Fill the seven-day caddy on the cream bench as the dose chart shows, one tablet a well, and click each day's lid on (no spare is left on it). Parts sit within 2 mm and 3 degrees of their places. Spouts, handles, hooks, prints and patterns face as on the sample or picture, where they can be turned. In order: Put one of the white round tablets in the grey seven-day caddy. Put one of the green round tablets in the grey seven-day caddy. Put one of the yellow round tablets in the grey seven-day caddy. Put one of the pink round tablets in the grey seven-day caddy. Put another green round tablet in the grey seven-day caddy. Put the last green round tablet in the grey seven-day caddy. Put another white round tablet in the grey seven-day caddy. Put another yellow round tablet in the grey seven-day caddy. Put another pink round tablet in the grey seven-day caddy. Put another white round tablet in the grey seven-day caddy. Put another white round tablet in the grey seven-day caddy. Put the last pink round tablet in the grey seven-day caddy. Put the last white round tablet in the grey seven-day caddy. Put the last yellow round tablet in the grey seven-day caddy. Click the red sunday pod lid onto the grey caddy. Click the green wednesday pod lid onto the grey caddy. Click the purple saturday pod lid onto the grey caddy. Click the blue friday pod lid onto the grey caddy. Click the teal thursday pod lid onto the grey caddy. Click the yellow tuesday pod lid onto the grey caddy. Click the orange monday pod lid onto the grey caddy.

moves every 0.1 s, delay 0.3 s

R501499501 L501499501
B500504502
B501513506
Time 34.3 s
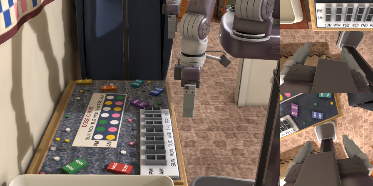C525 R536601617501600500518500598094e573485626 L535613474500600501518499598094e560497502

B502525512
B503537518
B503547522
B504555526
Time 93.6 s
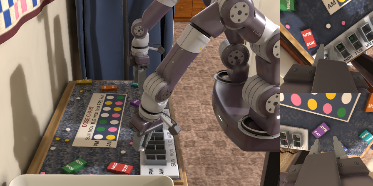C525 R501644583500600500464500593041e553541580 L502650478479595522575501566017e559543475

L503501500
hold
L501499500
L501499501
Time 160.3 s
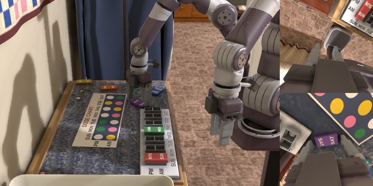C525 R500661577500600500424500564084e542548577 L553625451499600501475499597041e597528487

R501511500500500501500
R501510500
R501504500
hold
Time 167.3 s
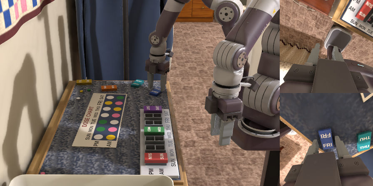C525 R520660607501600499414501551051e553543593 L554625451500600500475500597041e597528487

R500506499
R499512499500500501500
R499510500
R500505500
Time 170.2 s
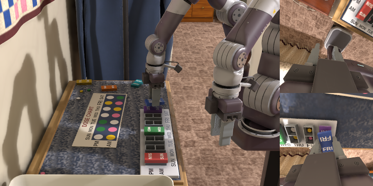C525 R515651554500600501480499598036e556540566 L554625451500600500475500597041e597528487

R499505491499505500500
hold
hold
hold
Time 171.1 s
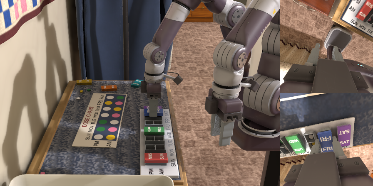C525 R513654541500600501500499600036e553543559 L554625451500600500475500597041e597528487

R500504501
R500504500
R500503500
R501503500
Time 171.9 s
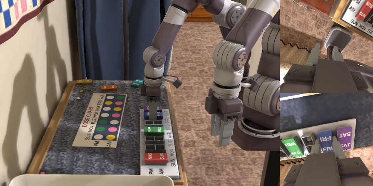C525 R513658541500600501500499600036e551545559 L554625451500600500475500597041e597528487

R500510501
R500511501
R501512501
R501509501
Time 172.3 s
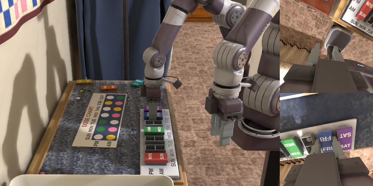C525 R513659541500600501500499600036e551545558 L554625451500600500475500597041e597528487

R501504501
R501502501
R501501501500500500510
R501501501499500500508
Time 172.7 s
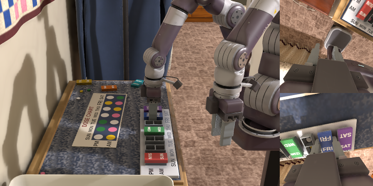C525 R513659541500600501500499600036e550545558 L554625451500600500475499597041e597528487

hold
hold
R500497500
R500487501
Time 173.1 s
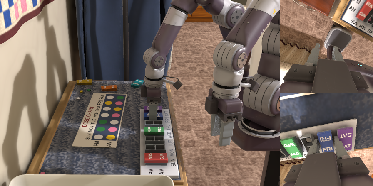C525 R513659541500600500500500600046e551545559 L554625451500600500475500597041e597528487

R500476504500501500500
R498471517500503500500
R495473532500505501540
R493480545501506501500
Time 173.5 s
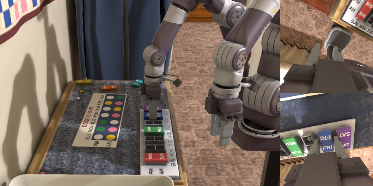C525 R513656542500600500500500600044e552544559 L553625451500600500475500597041e597528487

R492488552501507501500
R492495555501507501500
R491499556501507501500
R491502556501506501500
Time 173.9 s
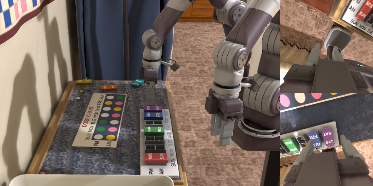C525 R511646556498600500508500600084e558538567 L554625451500600501475499597041e597528487

R491503556501506501500
R491505556501507501500
R492507555502507501500
R492509555502507501500
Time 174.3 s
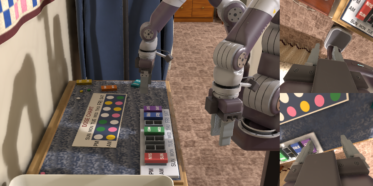C525 R507645577497600499516501599084e557538577 L554625451500600501475499597041e597528487

R492510555502506502500
R491513555502506502500
R492514552501507501500
R493516547501506501500
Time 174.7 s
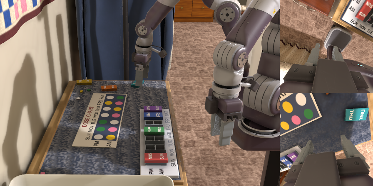C525 R503649603496600500527501596084e553541587 L554625451500600501475499597041e597528487

R494517540502505501500
R496516528502504501500
R498514516501503501500
R499509507
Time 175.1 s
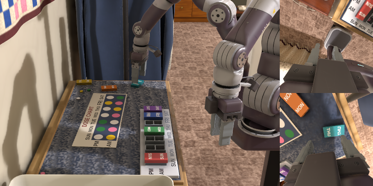C525 R499655624494600501536501593084e547548599 L554625451500600500475500597041e597528487

hold
hold
hold
hold
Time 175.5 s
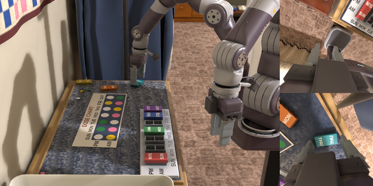C525 R498660630494600502539501592084e544553605 L553625451500600500475500597041e597528487

R500506500501500500500
R499512499
R499510499
R500505499
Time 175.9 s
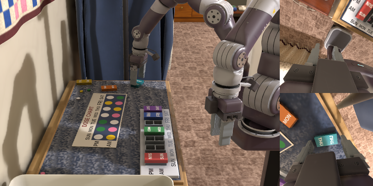C525 R498661630493600502539500592084e544553605 L554625451500600500475500597041e597528487

hold
R501499500
R501499500500500500478
hold
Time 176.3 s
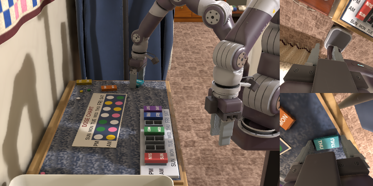C525 R497665630494600503539500592084e542555605 L553625451500600500475500597041e597528487

R500499500
hold
R501498499
R502492493500502500500
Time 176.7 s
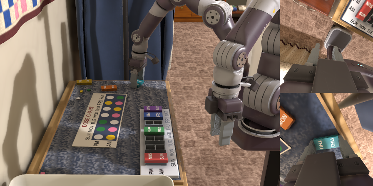C525 R497665630494600503539500592069e542555605 L554625451500600500475500597041e597528487

R503485485500504500490
R504483472500508500500
R506484462500512500500
R507487454500515500500
R508489449499517500500
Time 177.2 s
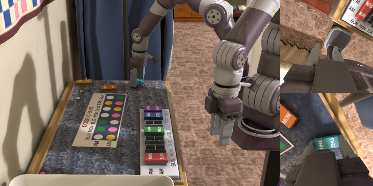C525 R498662627494600503542500591069e543553603 L553625451500600500475500597041e597528487

R509491448499517500500
R509492448499517500500
R509493447498517500500
R509494447498517500500
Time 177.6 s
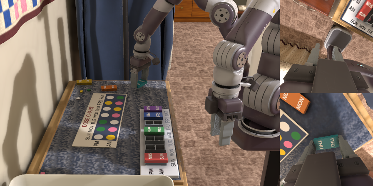C525 R501656608494600506560499580069e547546591 L554625451500600500475500597041e597528487

R509496447499518500500
R508496447499518500500
R508497447498517500500
R509497447498517500500
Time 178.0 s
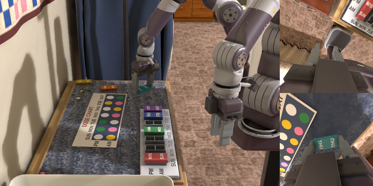C525 R504653586495600507578499563069e551542580 L554625451500600500475500597041e597528487

R509498447498517499500
R509499447498517499500
R508500447499517500500
R508501448499517500500
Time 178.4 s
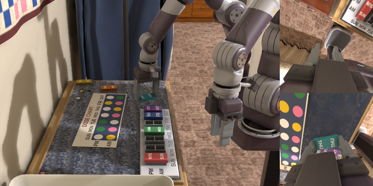C525 R508651564497600508592500540069e554541569 L554625451500600500475500597041e597528487

R508502454499516500500
R507504461499513500500
R505506471498510500500
R503506481499507500500
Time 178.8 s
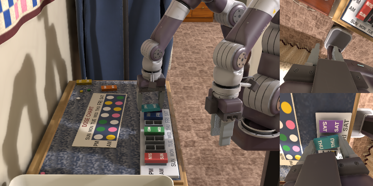C525 R511651545499600508598500519069e554543558 L554625451500600500475500597041e597528487

R502504491
R501501498499501500500
hold
hold
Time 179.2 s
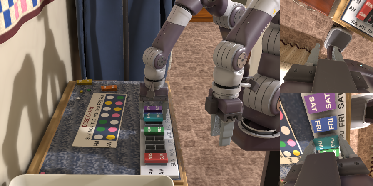C525 R513653530500600508600500502069e553546551 L554625451500600500475500597041e597528487

hold
hold
R501502501
R502505502
R501505502
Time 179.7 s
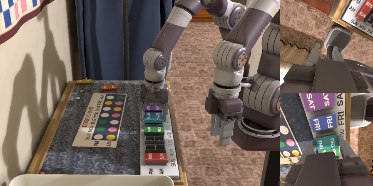C525 R513654528500600507600500500069e553546551 L554625451500600500475500597041e597528487

R500504501
R500504500
R501504500
R501503501
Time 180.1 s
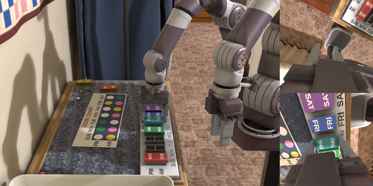C525 R514656529500600507600500500069e552547551 L554625451500600500475500597041e597528487

R501503501
hold
R500500500
hold
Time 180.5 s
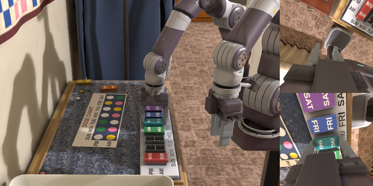C525 R514658529500600507600500500069e551548550 L554625451500600500475500597041e597528487

hold
R500505501
R500509501
R501512501
R501514501
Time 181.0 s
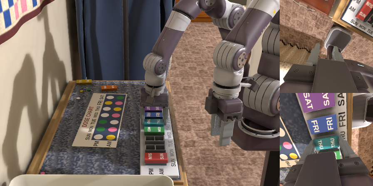C525 R514658529500600507600500500069e551548550 L554625451500600500475500597041e597528487

R500509500
R500505500
R500503501
R500501500500500500511
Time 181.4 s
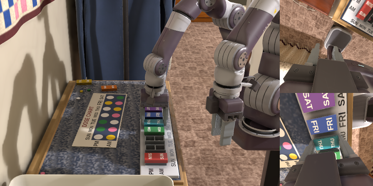C525 R514659529500600507600500500070e551549550 L554625451500600500475500597041e597528487

hold
hold
R501500501
R501497501
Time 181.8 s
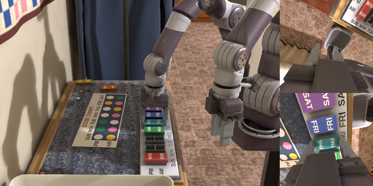C525 R514659529500600507600500500077e551549550 L554625451500600500475500597041e597528487

R501487502500499500500
R498477505501496500500
R490474516502491500500
R481475528503486500471
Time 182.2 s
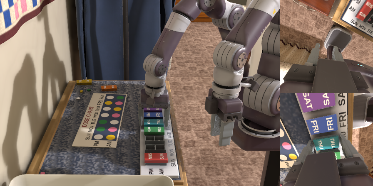C525 R514659529500600507600500500080e551549550 L554625451500600500475500597041e597528487

R475481537504483500500
R471487542505482501500
R469493543505482501500
R469495544505482502500
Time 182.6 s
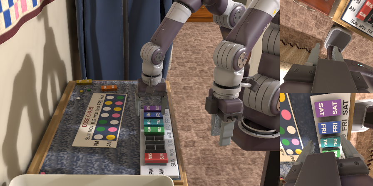C525 R509649535499600510599500512076e553544555 L554625451500600501475499597041e597528487

R469497544505482502500
R469499544505481503500
R468500544505481503500
R469501543505482503500
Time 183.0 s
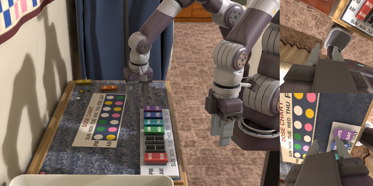C525 R496645552494599514593500538051e550544562 L554625451500600500475499597041e597528487

R468501543504482504500
R469502543504482504500
R469503543504481504500
R469504543504481504500
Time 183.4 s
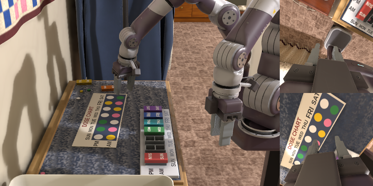C525 R483645571487598518579500562051e544546569 L554625451500600500475499597041e597528487

R468504543504482505500
R468504542503482505500
R469505542503482505500
R469506541502482505500
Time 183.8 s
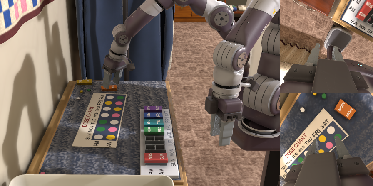C525 R469647589477596517559500581051e538550578 L554625451500600500475499597041e597528487

R469507541502481505500
R469508541502481505500
R470509541502482505500
R471510540501482505500
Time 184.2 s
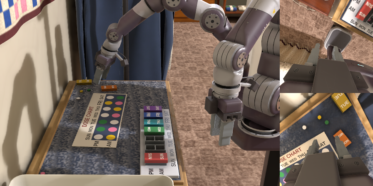C525 R455649606468594512535500594051e532558589 L553625451500600500475499597041e597528487

R473511536501483505500
R476513531500485505500
R483513522500489504500
R490512513500492503500
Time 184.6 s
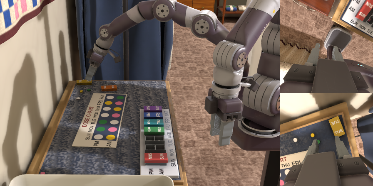C525 R442653623460592503508500600051e525571601 L553625451500600500475499597041e597528487

R495507505
R499502502501499502500
hold
hold
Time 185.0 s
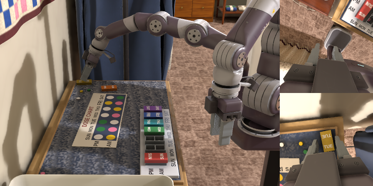C525 R434659633456590496491500600051e521588609 L553625451500600500475500597041e597528487

R500506497499500500500
R499511496
R500509497
R501504499
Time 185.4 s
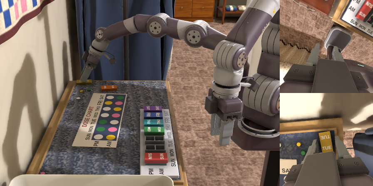C525 R434659634455589496490499599051e521588609 L554625451500600500475500597041e597528487

hold
hold
R500499500500500500478
hold
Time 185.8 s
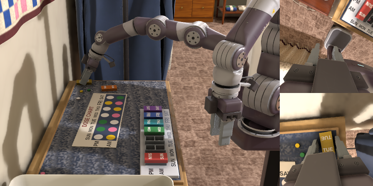C525 R434663633455589495490500599051e520591609 L553625451500600500475500597041e597528487

hold
hold
R502497498
R505491493
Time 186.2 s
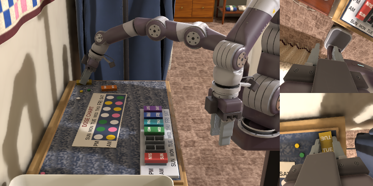C525 R433664633455589495490500599036e520592609 L553625451500600500475500597041e597528487

R509484487500500500490
R515481475
R521482465
R526484458500501500500
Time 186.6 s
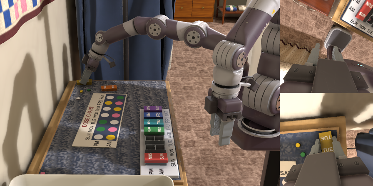C525 R434662632455589495490500599036e521589609 L553625451500600500475500597041e597528487

R527487454
R528489453499501499500
R528491453
R529492452500501499500
